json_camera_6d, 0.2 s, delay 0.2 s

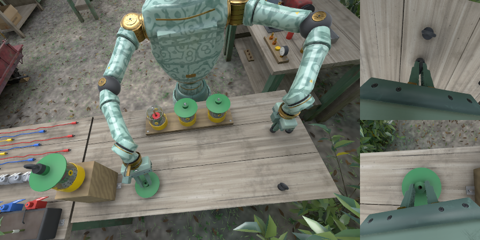R -147 268 700, 24 82 52, -95 30 -4, 26. L 435 33 749, 12 50 86, 3 86 -51, 7. Base. Camera 1581, -12 -50 -86
{"right": {"position": [-0.147, 0.268, 0.700], "rotation": [0.187, 0.485, -0.854, -0.953, 0.302, -0.037], "gripper": 0.026}, "left": {"position": [0.435, 0.033, 0.749], "rotation": [0.992, -0.092, -0.091, 0.033, 0.860, -0.510], "gripper": 0.007}, "base": [0.000, 0.000, 0.000]}

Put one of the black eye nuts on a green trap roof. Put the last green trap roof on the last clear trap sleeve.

{"right": {"position": [-0.155, 0.194, 0.680], "rotation": [0.374, 0.402, -0.836, -0.861, 0.485, -0.152], "gripper": 0.024}, "left": {"position": [0.379, -0.003, 0.718], "rotation": [0.957, -0.288, 0.030, 0.261, 0.815, -0.518], "gripper": 0.006}, "base": [0.000, 0.000, 0.000]}
